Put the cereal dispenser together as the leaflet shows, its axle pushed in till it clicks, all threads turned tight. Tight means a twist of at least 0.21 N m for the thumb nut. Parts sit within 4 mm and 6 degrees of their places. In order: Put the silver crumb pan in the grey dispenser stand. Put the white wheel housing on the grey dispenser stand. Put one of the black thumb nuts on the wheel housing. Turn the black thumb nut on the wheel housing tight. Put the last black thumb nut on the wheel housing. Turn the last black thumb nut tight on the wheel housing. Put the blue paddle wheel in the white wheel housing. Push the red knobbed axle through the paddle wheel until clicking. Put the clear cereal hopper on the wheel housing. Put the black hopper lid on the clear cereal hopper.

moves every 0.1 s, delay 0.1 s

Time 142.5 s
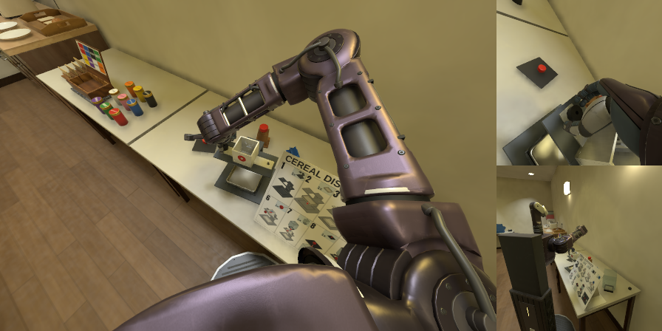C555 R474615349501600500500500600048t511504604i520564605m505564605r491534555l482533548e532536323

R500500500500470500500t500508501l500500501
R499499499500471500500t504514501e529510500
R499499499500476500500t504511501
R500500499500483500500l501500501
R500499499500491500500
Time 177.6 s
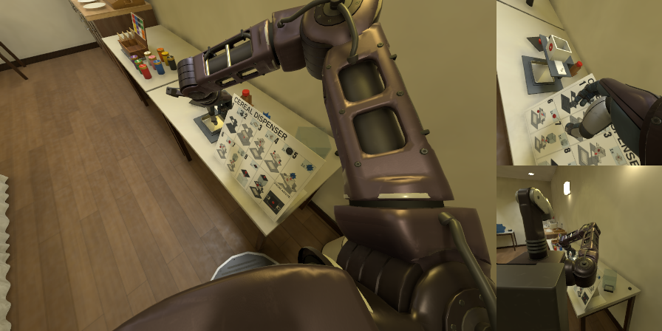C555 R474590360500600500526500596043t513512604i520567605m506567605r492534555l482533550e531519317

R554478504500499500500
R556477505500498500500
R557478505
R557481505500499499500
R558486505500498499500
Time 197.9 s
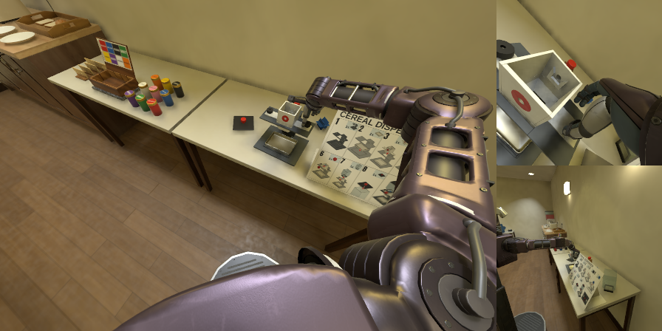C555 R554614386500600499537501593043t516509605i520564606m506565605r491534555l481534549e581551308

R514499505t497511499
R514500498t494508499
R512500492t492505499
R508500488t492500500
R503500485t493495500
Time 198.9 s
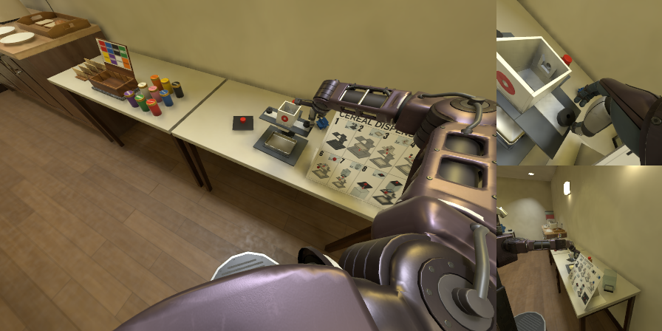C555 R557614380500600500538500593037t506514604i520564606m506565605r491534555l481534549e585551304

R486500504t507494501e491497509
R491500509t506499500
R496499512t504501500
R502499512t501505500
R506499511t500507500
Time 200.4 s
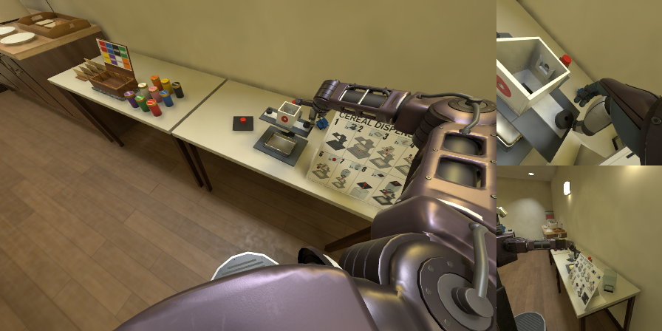C555 R558614381500600500538500593033t505519603i520564606m506565605r491534555l481534549e585551304

R486499499t505491501
R487499504t508494501
R491499509t508498501
R496500512t507501501
R501500512t505504501
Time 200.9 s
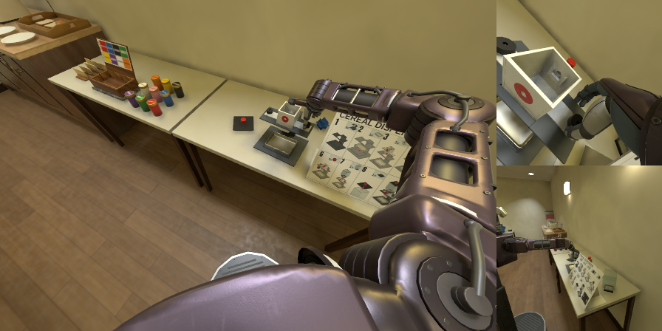C555 R554614383500600499538501593045t513507605i520564606m506565605r491534555l481534549e582552307

R506499511t502506500
R509499508t500508500
R512499504t497509499e502497500
R514499499t495509499
R513499493t493507499
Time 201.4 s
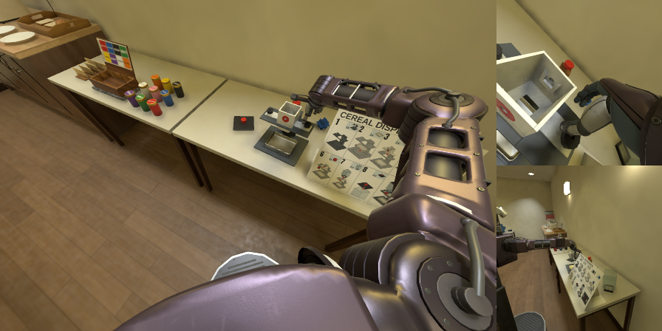C556 R558614387500600500538500593036t521516604i520564606m506565605r491534555l481534549e581551308

R510500488t491503500
R505500484t489498501
R499501483t489493501
R493501484t491488501
R488501488t496486502
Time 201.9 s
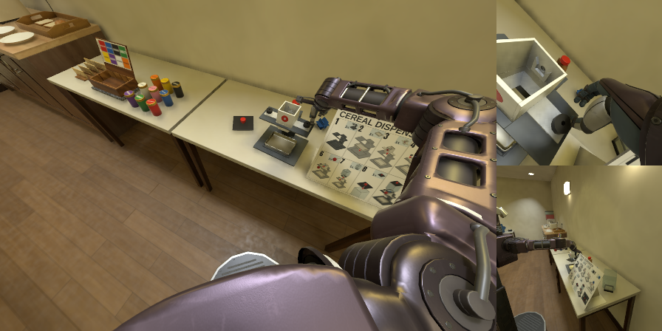C555 R559614382500600500538500592028t507524603i520564606m506565605r491534555l481534549e585551304

R486500493t500486502
R486500494t504488501
R489500492t507493501
R494499492t506499500
R499499495t504504500
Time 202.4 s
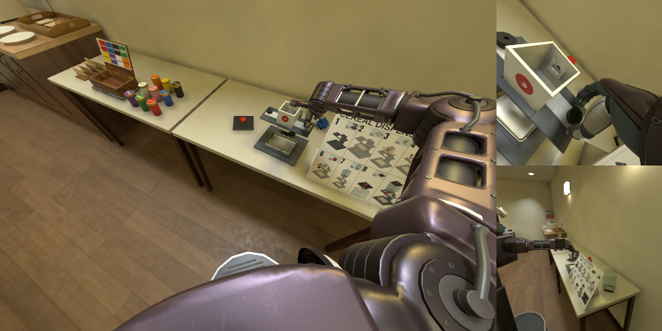C555 R554614378500600500538500593043t510509605i520564606m506565605r491534555l481534549e585551304

Rt502505500
Rt501504500
hold
hold
R500499503
R501499507
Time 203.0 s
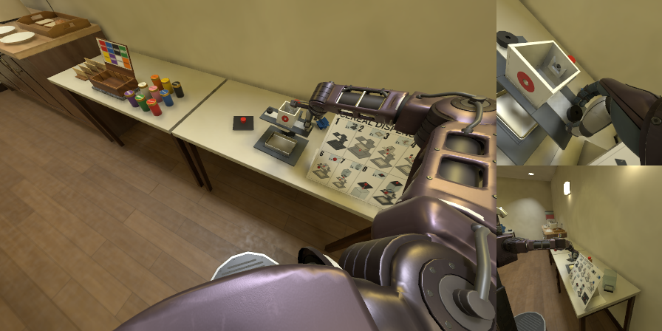C555 R555614378500600499538500593038t512514605i520564606m506565605r491534555l481534549e585551304

R498500509
R494500509
R494499511t501504500
R498499513501500500500t503506500
R503499513t503508500
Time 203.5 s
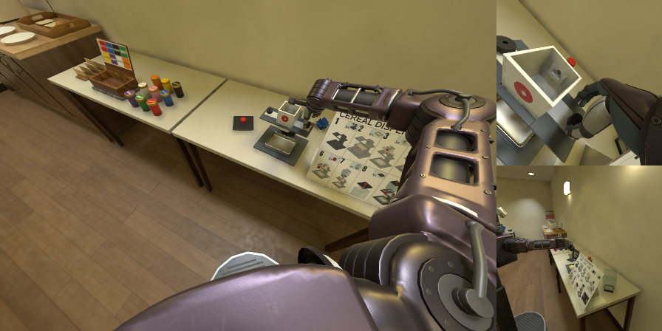C555 R553614383500600499538501593044t512508605i520564606m506565605r491534555l481534549e581551308

R508500511t501511499
R512500507t498511499
R514500502t496510499
R513500495t493507499
R510500490t493502500
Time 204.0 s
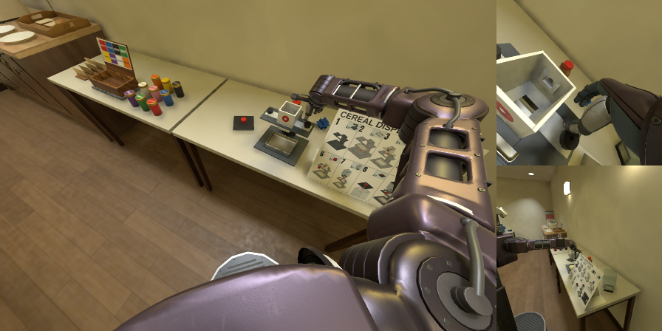C556 R558614387500600500538500593031t517520604i520564606m506565605r491534555l481534549e582552307

R505499486t494497500e510497492
R500499485t496494501e509496493
R495500485t497490501
R490500487t499488501
R487500491t502487502
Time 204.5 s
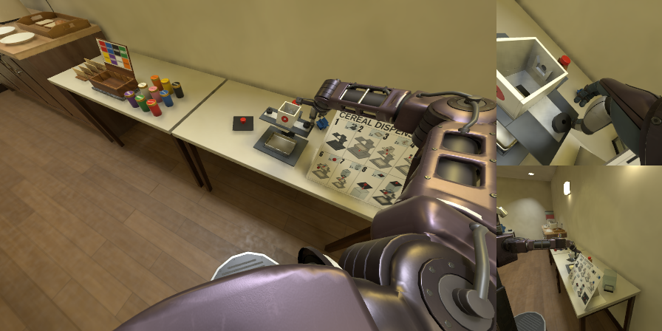C555 R559614381500600500538500593029t508523603i520564606m506565605r491534555l481534549e585551304

R485500496t504488501
R485499503t507492501
R489499508t506497501
R494499511t504501500
R499499512t501505500
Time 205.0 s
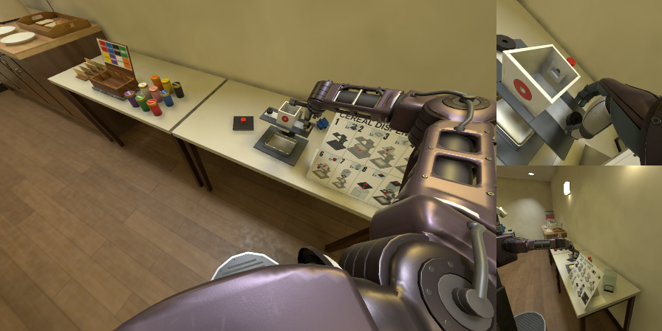C555 R554614382500600500538500593044t512508605i520564606m506565605r491534555l481534549e582551307

R503499511t500507500
R508499510t499508500
R512500506t498510500
R514500501t496509499
R514500495t492508499
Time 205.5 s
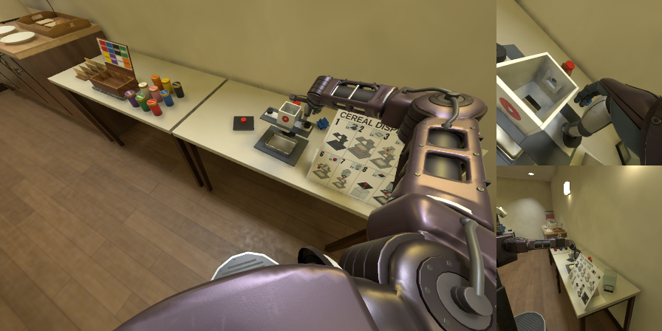C555 R556614387500600500538500593039t520513605i520564606m506565605r491534555l481534549e581552308

R512500490t490504499
R507500486t490499500
R501500484t492494500
R495500484t495491501
R491500487t498489501
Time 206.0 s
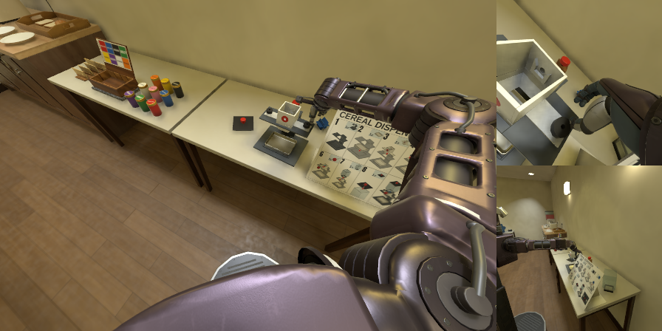C555 R560614383500600500538500593027t508524603i520564606m506565605r491534555l481534549e585552304

R487500491t501488502
R485500496t504489501e496497504
R485499501t506492501
R488499506t508496501
R494500510t507500501
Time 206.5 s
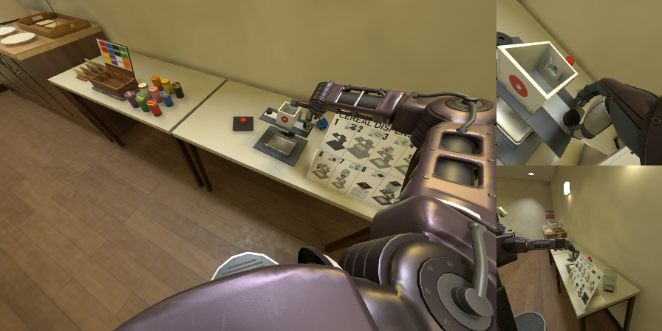C555 R554615381500600500538500593043t509509604i520564606m506565605r491534555l481534549e583552306

R499500512t505502500
R504499512t502505500
R508499510t500507500
R511499506t498509500
R513500501t495509499
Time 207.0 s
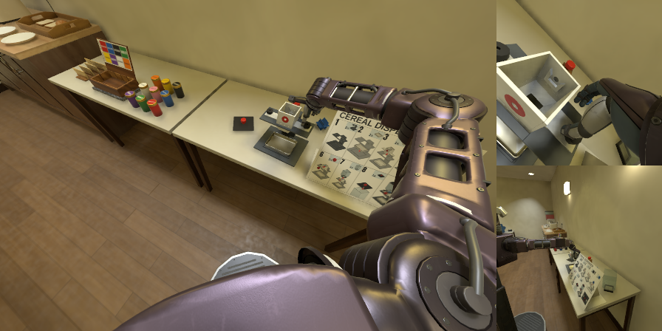C555 R555615387500600500538500593043t519508605i520564606m506565605r491534555l481534549e581552308

R514500496t493509499
R513500490
R509500486t490501500
R502500483t489496500
R495500484t490492501
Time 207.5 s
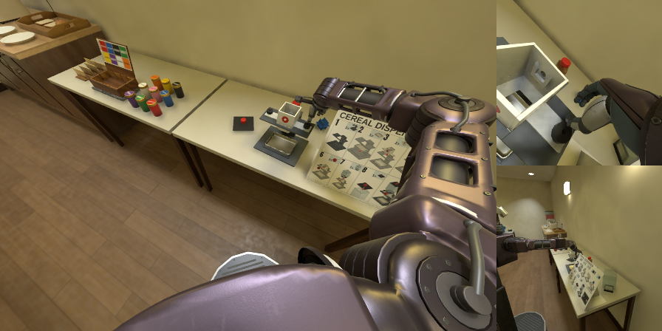C556 R560615384500600500538500592027t515525603i520564606m506565605r491534555l481534549e584552304

R490500486t493488501
R487500491t498486502
R486499495t502489501
R488499494t505493501
R493499492t506497501
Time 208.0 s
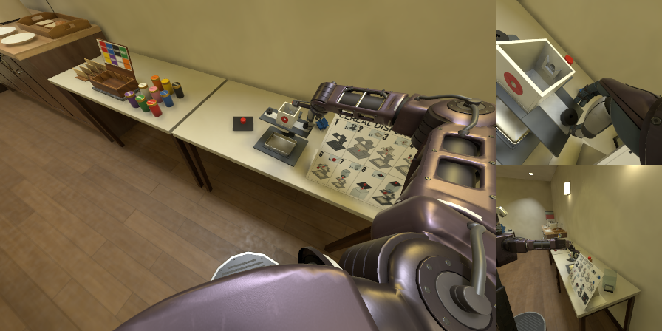C555 R555615380500600500538500593040t506512604i520564606m506565605r491534555l481534549e585552304

R497499493t505502501
Rt503504500
hold
Rt501503500
hold
R500500499500496500500
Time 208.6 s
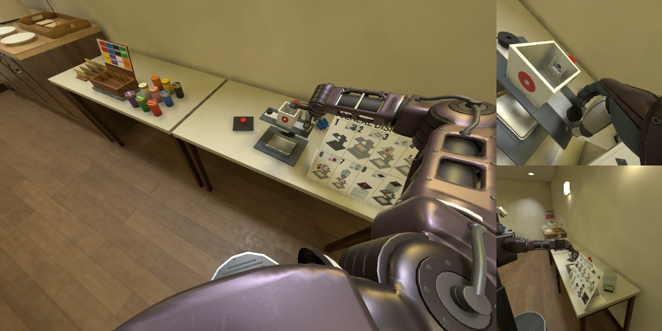C555 R554615378500600500538500593038t512514605i520564606m506565605r491534555l481534549e586552304

R500500499500489500500e505497497
R500500499500480500500
R499500499500471500500
R499501499500466500500
R499502499500464500500
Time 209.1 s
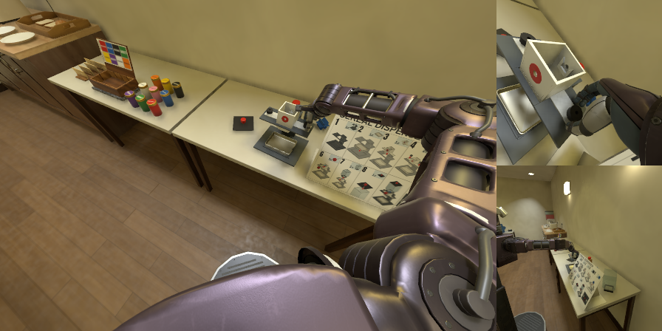C555 R554615378500600500506500600037t512515605i520564606m506565605r491534555l481534549e590551300

R499501499500468500500
R500500500500475500500
R500499500501485500500
R499499499501493500500
hold
